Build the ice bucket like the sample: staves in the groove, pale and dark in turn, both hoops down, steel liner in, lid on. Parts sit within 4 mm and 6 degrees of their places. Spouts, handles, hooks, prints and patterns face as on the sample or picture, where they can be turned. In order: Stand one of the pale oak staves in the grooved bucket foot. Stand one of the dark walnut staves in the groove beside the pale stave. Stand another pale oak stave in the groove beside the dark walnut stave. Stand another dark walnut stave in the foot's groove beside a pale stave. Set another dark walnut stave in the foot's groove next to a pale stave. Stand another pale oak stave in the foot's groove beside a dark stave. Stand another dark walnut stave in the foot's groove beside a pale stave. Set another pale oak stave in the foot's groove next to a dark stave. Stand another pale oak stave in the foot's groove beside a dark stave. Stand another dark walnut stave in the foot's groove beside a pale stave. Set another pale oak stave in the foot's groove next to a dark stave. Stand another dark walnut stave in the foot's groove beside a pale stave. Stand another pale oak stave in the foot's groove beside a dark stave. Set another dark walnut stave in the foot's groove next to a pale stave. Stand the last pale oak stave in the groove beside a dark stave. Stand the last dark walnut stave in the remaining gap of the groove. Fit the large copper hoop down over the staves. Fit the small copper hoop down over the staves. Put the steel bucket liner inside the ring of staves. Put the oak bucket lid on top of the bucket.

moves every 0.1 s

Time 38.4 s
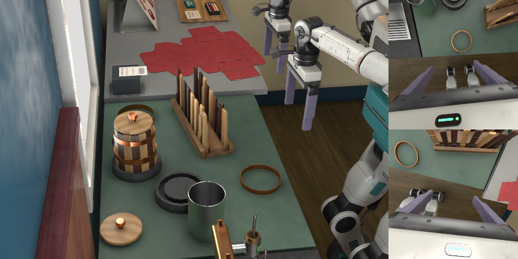C535 R570713660500600499480500598128e624631710 L575706567500600500480500598128e619644506

hold
R500497500 L500497500
R500490500e500491500 L500490500e500491500
R500482500e500482500 L500482500e500482500
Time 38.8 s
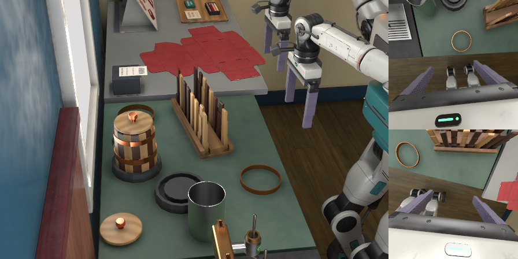C535 R570709660500600499480500598128e624629710 L575703567500600500480500598128e619642506

R500479500e500478500 L500479500e500478500
R500481500e499479500 L500481500e500480500
R500486500e499484500 L500486500e500484500
hold
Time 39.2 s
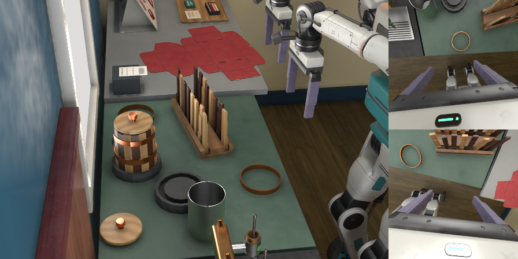C535 R570702660499600500480500598128e624620710 L575696567500600500480500598128e619633506

hold
hold
hold
hold
B499500499
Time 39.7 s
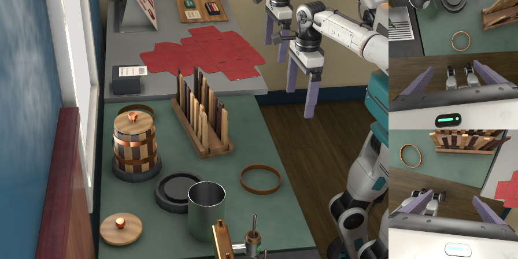C535 R570702660500600499480500598128e624620710 L575696567500600500480500598128e619633506

B495500490
B488500476
L501499502 B480501461
R502499502 B473501448
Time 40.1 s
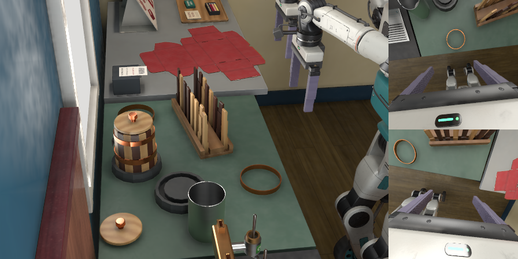C535 R582702670500600500489500599128e636620715 L578696577500600500488500599128e617633511

B468502438
R502500501 B466502432
B466502431
L500500500 B467502434
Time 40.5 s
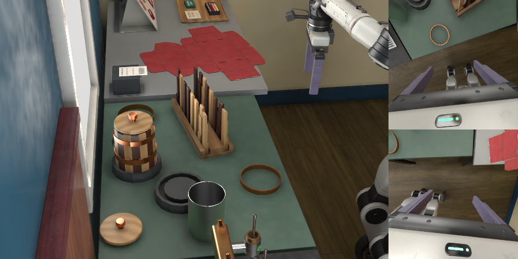C535 R614702691499600499509501600128e675621723 L591696600500600500509500600128e615633527

B470502441
B475501451
B482501464
R498500500 B490501479
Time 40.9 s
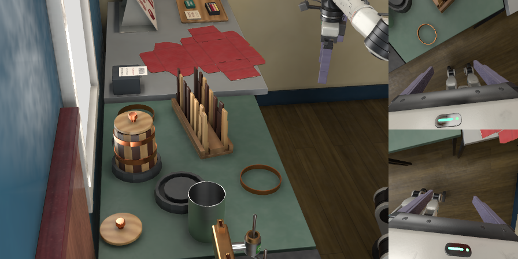C535 R637702700499600499523501597128e706621723 L602695614500600500523500597128e616633540

R497500499 L498501499 B499500492
L498501498 B509500493
B520500486
B531499475
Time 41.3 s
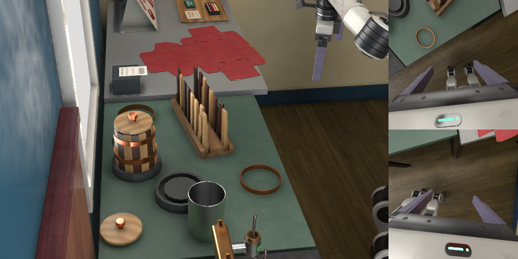C535 R635702704499600500526500596128e706620724 L597695618500600500526500596128e610633543

L499500502 B541498467
B550498460
R500501501 B556498455
B561497451
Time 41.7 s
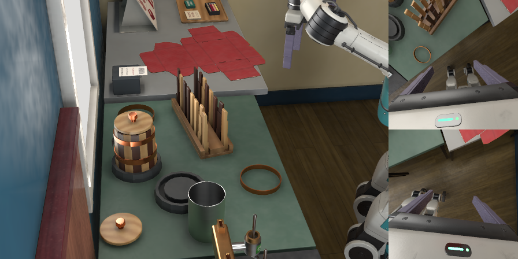C535 R627702720499600500539500592128e701620730 L578695640500600500538500592128e584633562

B564497448
B564497448
L500501501 B563497449
B559497452
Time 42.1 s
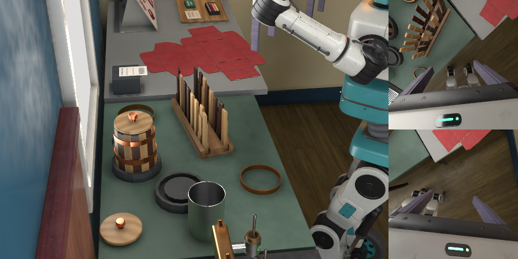C535 R620702741499600500553500585128e694620739 L559696670500600500553500585128e552633592

B553498457
B546498463
B537499470
L500499499 B527499478
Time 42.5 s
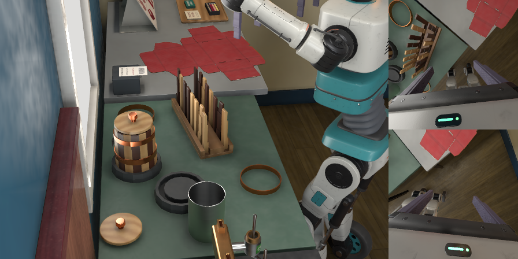C535 R617702755499600500562501579128e691620746 L549696691500600500561500579128e532633617

R500499499 B516500487
L501499498
hold
hold
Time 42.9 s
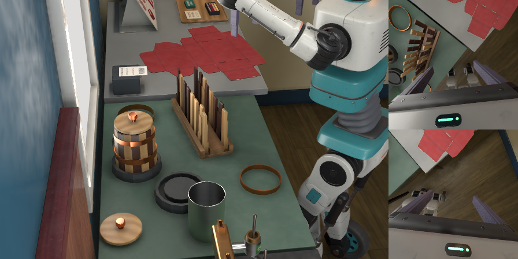C535 R616702757499600500563500578128e690620747 L548696694500600500563500578128e529633621

hold
hold
L497502495500501500460
L495504488500503500460
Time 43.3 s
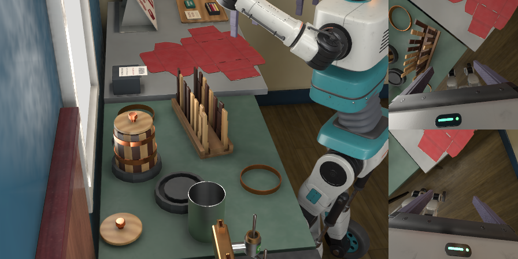C535 R616702757499600500563500578128e690620747 L547696692500600500563500577128e528633620

L490509478500505500460
L484512468500507500500
L479516458500509500460
L476518452499510500460e488514451
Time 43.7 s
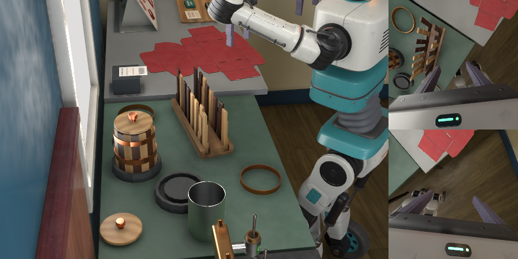C535 R616702757499600500563501578128e690620747 L539702677500600501572500569071e522638606

L476519450499511500460e492515448
L476519450499511500469e495519447
L476520449499511500500e499522448
L475519449499511500500e504521448
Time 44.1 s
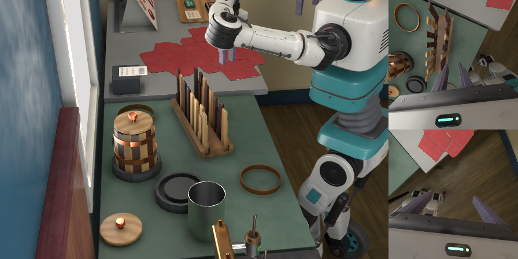C535 R616702757499600500563501578128e690620747 L528711655500600501583500556029e520646583

L475519449499511500500e509521449
L476519450499511500500e513521451
L476519450499511500500e517521453
L476519451499511501500
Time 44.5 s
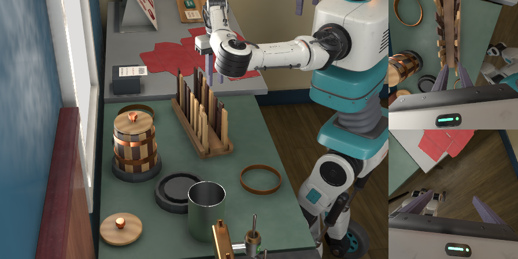C535 R616702757499600500563501578128e690620747 L517719632501600501591499541029e525656560

L478517456499510501500
L482514463499508500500
L488509475499505500500
L493505485500503500500
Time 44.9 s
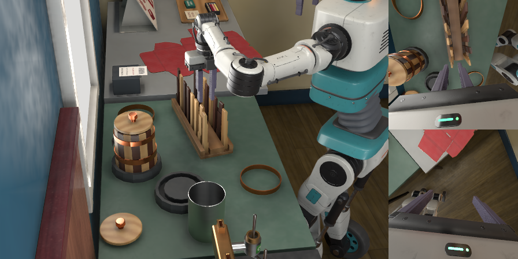C535 R616702757499600500563500578128e690620747 L510725618501600500595499531029e533663548

L496503493
hold
L500500501499500501500
hold
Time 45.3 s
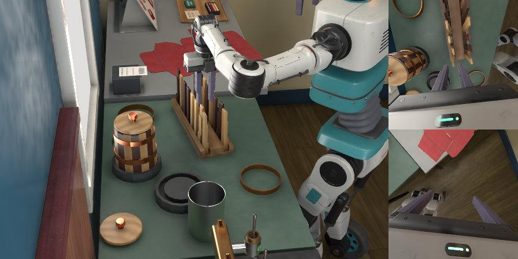C535 R616702757499600500563500578128e690620747 L509725617500600500595500530029e534664546

hold
L500505499
L500512499
L499520498
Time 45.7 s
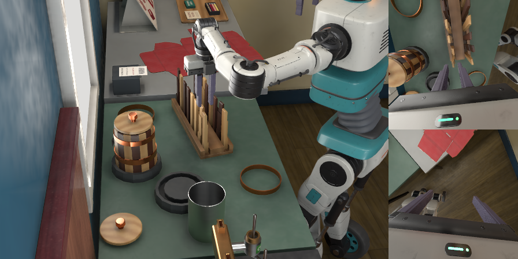C535 R616702757499600500563500578128e690620747 L509729617500600500595500530029e534664546

L499525498
L500526499
L500524500
L500519500
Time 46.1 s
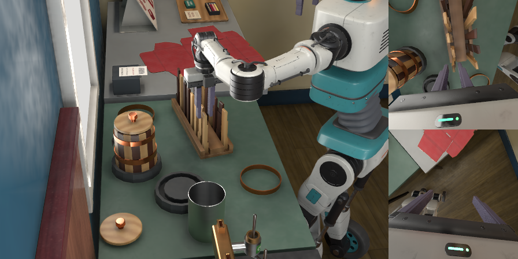C535 R616702757499600500563500578128e690620747 L509740617500600500595500530029e534666546

L500514500
L500507500500501500500
L500502500
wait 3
L500500500500500500470
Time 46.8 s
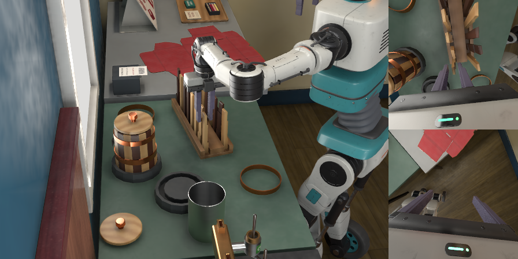C535 R616702757499600500563500578128e690620747 L509743617500600500596500529029e534667546

hold
hold
hold
hold
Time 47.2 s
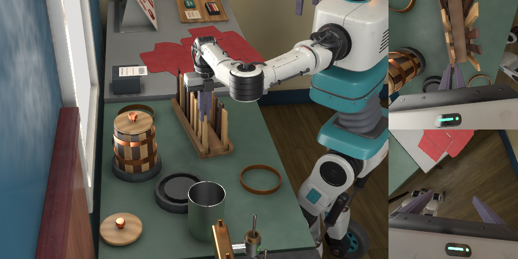C535 R616702757499600500563500578128e690620747 L509743617500600500596500529007e534667546

hold
L500499500
L500493500
L500486500
L499478498500501500500
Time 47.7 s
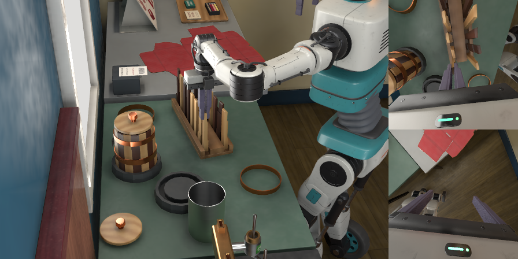C535 R616702757499600500563500578128e690620747 L509741617500600500596500529007e534666546

L498473493500504500500
L496480478500515500500
L492490461500527500500
L489496449500536500500
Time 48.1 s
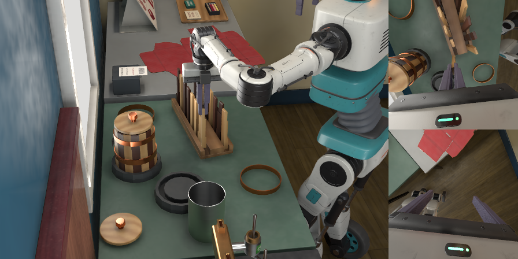C535 R616702757499600500563500578128e690620747 L507731607500600500600500507007e540668539

L488498443500540500500
L488499441499542500500e532516479
L487498440499543500500e530517482
L487498441499543500500e525514487
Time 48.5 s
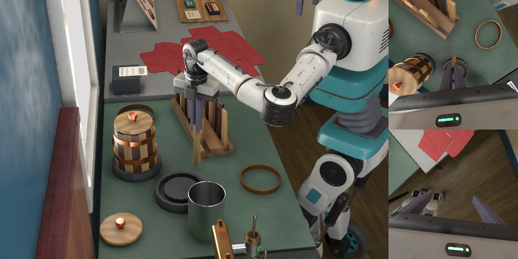C535 R616702757499600500563501578128e690620747 L501730581501600501585500447007e554675529

L488499442499542501500
L488500448499537501500
L489502456499532501500
L490503465499526501500
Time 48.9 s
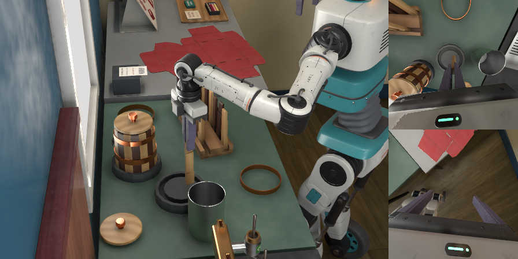C535 R616702757499600500563500578128e690620747 L496730558500600501544501410007e562677526

L491503473499521500500
L493503482499515500500
L495502488499510500500e501503500
L498501494
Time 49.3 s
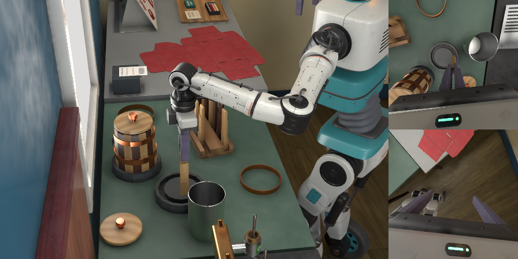C535 R616702757499600500563500578128e690620747 L493732549501600500521500402007e563677525

L500500498500501501500
L500500500
hold
L500501501
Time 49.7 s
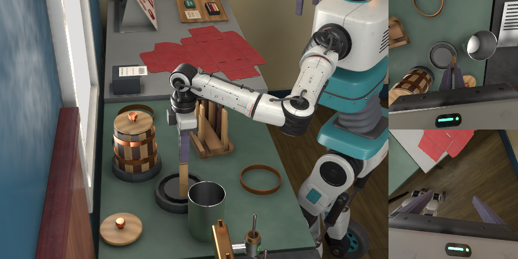C535 R616702757499600500563500578128e690620747 L493732549500600500520500402007e563678525

L501508501
L503515501500499500500
L502514500
L500510500
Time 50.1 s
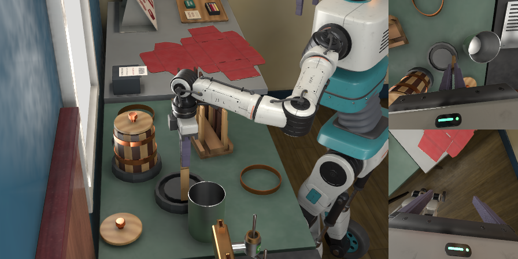C535 R616702757499600500563500578128e690620747 L493737549500600500521500402007e564678525

L500509501
L501511500
L500510500
L500507500
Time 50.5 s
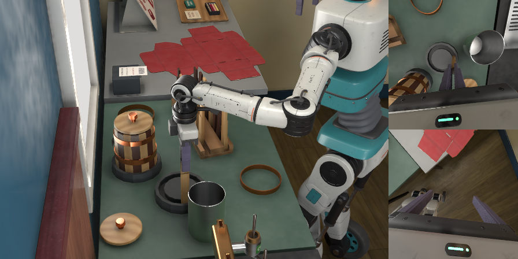C535 R616702757499600500563500578128e690620747 L494741549500600500521500402007e565678525

L499503501
hold
hold
L500500500501500500500
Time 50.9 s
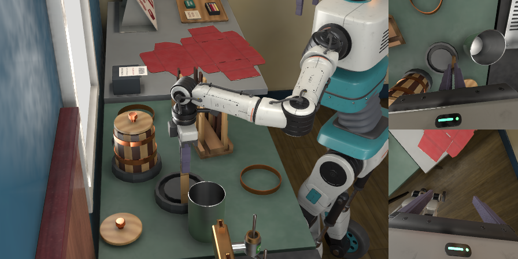C535 R616702757499600500563500578128e690620747 L493742549500600499521499402007e564678525

hold
L500500501501500500523
hold
hold
hold
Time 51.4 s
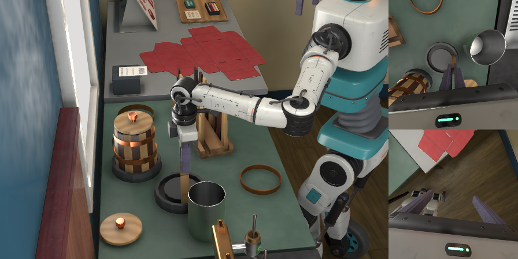C535 R616702757499600500563500578128e690620747 L493742549500600500521500402007e564678525

hold
hold
L500499499500500500500
L500494499
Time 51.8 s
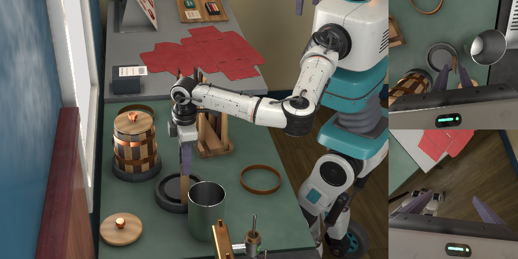C535 R616702757499600500563500578128e690620747 L493742549500600500521500402030e564678525

L501488500
L502478504500498500500
L504471511500494500500e496502502
L509479528500484500500
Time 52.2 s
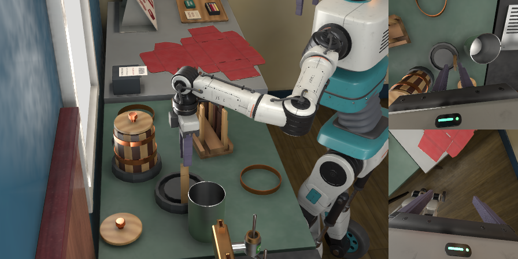C535 R616702757499600500563500578128e690620747 L494733551500600500525500403030e564678525

L515492543500475500500
L519499551500471499500
L520500554500469499500e487497505
L519500555501469499500e482496508
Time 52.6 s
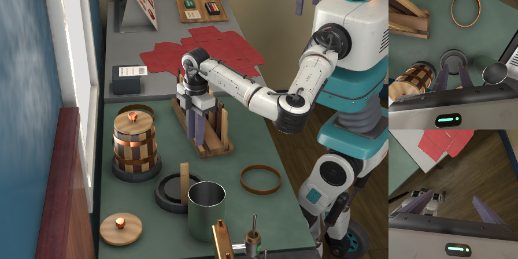C535 R616702757499600500563500578128e690620747 L502731573500600499562500422030e560677527

L519500555501469500500e479493510
L519500555501469500500
L520500555501468499500
L520500555501468499500
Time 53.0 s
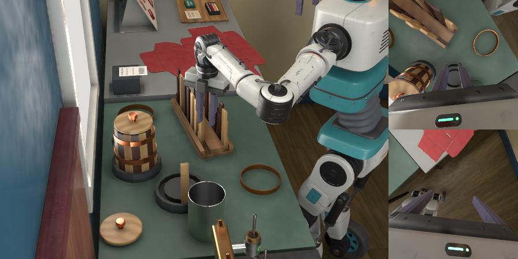C535 R616702757499600500563500578128e690620747 L511730596500600499591500459030e549672533

L519500555501469500500
L519500554501469500500
L519501553501469499500
L517505549501472499500e470483536
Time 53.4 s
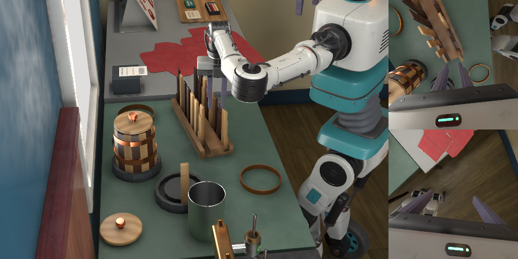C535 R616702757499600500563500578128e690620747 L520731620500600499600500504030e533665547

L515511542501476500500e475486536
L509519527501484500500e485494523
L504526513501492499500
L500522504
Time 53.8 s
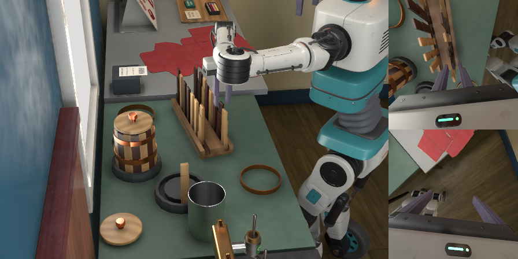C535 R616702757499600500563500578128e690621747 L525738633500600499596500529030e526662559

L500515500
L500507500
hold
hold
hold
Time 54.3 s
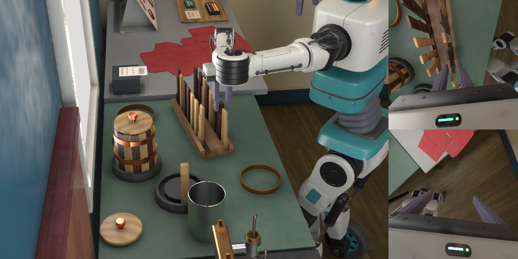C535 R616702757499600500563500578128e690621747 L525743633501600500596500530030e525663559

L497500502
L494500503
L493500504
L493500504
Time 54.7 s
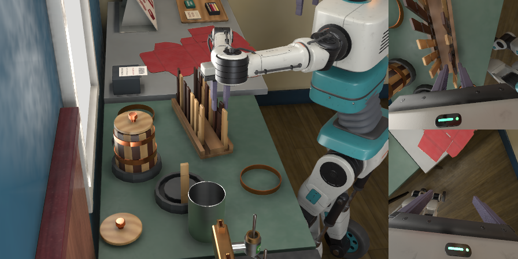C535 R616702757499600500563500578128e690621747 L523743634501600500596500529030e525662560

hold
hold
hold
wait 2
L500500499
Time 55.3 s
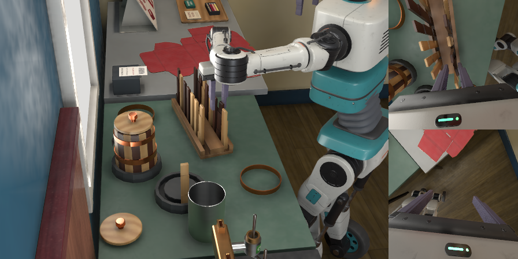C535 R616702757499600500563500578128e690621747 L522743635500600500596500529030e524662561

hold
hold
hold
L503500499
L506500497
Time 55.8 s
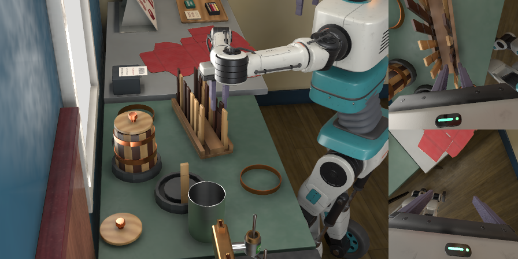C535 R616702757499600500563500578128e690621747 L523743634500600500596500529030e525663560

L507500496
L507500497
hold
hold
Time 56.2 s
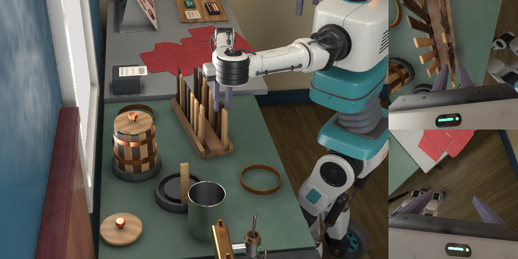C535 R616702757499600500563500578128e690621747 L525743633500600500596500530030e525663559

L500500500
hold
L500500500500500500470
hold
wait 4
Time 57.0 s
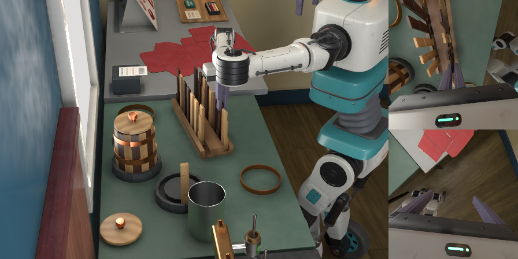C535 R616702757499600500563500578128e690621747 L525743633500600500596500530007e525663559

L500499500
L500494500
L500488500
L500480499
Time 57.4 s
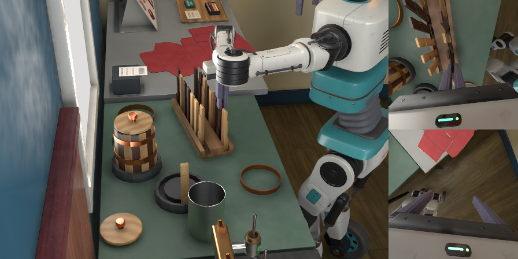C535 R616702757499600500563500578128e690621747 L525740633500600500596500530007e526662558

L498475497500498500500
L489480489500490500500
L480489478500480500500
L480496463500471500500
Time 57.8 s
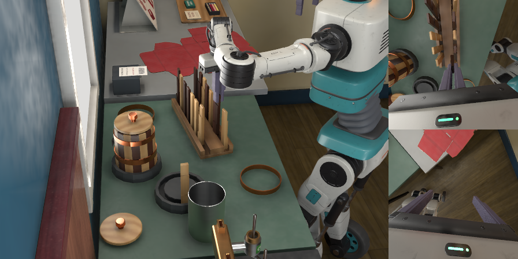C535 R616702757499600500563500578128e690621747 L520732628500600500590499544007e529662553

L486499450500466500500
L490499444500465500500
L491498443499465500500
L489498442498464500500
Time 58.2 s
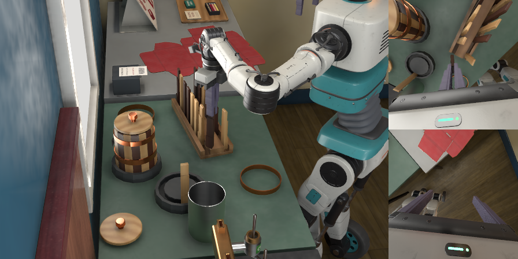C535 R616702757499600500563501578128e690621747 L514731605500600501555499584007e545670535

L488498442499464500500
L489499443499464500500e535517481
L489499443499464500500e530517487
L488498446499466500500
